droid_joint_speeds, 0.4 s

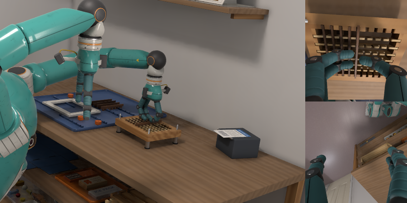R joints 67 143 2 108 -31 108 122, 292 -329 270, 0 0 -100, 0 100 0, 126, tips 0 -75 146, 12 74 147, -12 74 147. L joints 127 65 -75 84 -78 99 -14, 584 195 65, 0 0 -100, 45 -89 0, 9, tips 0 14 130, 12 -12 131, -12 -12 130. Torso joints 307. Base. Camera 177 -1576 637, 22 94 -26, 97 -20 11

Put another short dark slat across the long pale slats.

[-0.01, 0.00, 0.01, 0.00, 0.00, 0.00, 0.00, 0.00, 0.000, 0.000, 0.000, 0.000, 0.000, 0.000, 0.000, 0.000, 0.000, 0.06, 0.21, 0.06, 0.01, 0.05, 0.20, -0.13, 0.92, 0.000, 0.000, 0.000, 0.000, 0.000, 0.000, 0.000, 0.000, 0.000, 0.000, 0.000, 0.000, 0.000]
